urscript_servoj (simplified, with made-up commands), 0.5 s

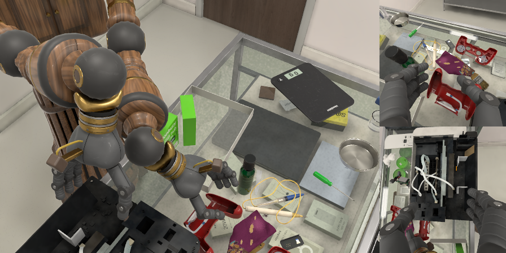R joints 84 -18 35 -26 -108 156, 772 -114 273, 25 -33 -91, -85 -52 -5, 100, tips 0 -60 145, 23 58 147, 0 58 147, -23 58 147. L joints 71 -20 26 -47 -83 150, 820 134 114, 41 54 -73, 71 -69 -12, 57, tips 0 38 145, 23 -37 146, 0 -37 146, -23 -37 146. Torso joints 786. Camera 1135 -135 868, -54 32 -78, 51 86 0
right: servoj([1.4742, -0.3069, 0.6026, -0.4508, -1.8932, 2.7194])
right: rq_move(54)
right: set_thumb([0.000, -0.060, 0.145])
right: set_index([0.023, 0.058, 0.147])
right: set_middle([0.000, 0.058, 0.147])
right: set_ring([-0.023, 0.058, 0.147])
left: servoj([1.2444, -0.3446, 0.4456, -0.8137, -1.4510, 2.6260])
left: rq_move(139)
left: set_thumb([0.000, 0.038, 0.145])
left: set_index([0.023, -0.037, 0.146])
left: set_middle([0.000, -0.037, 0.146])
left: set_ring([-0.023, -0.037, 0.146])
set_torso([0.786])

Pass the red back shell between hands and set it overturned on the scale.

right: servoj([1.4903, -0.3062, 0.5975, -0.4475, -1.9028, 2.7169])
right: rq_move(53)
left: servoj([1.2441, -0.3456, 0.4731, -0.8124, -1.4699, 2.6074])
left: rq_move(138)
left: set_thumb([0.000, 0.039, 0.145])
left: set_index([0.023, -0.037, 0.147])
left: set_middle([0.000, -0.037, 0.147])
left: set_ring([-0.023, -0.037, 0.147])
set_torso([0.757])
